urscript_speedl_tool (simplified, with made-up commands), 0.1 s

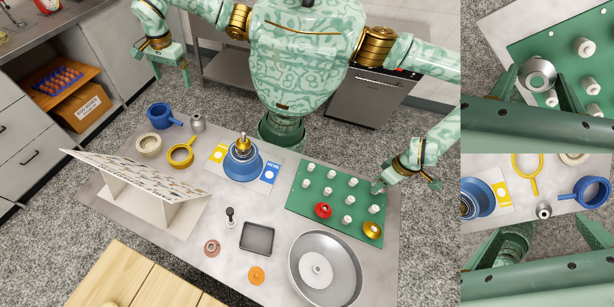R -209 433 607, 1 100 1, -90 1 43, 110. L 513 702 334, 0 100 0, -88 0 -48, 57. Base. Camera 758, -3 82 57, 100 4 0

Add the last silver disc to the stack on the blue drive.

right: speedl(in_tool([0.000, 0.000, 0.000, 0.00, 0.00, 0.00]), a=5)
right: rq_move(0)
left: speedl(in_tool([-0.130, 0.128, -0.118, 0.00, 0.00, 0.00]), a=5)
left: rq_move(147)
set_base([0.000, 0.000, 0.00])
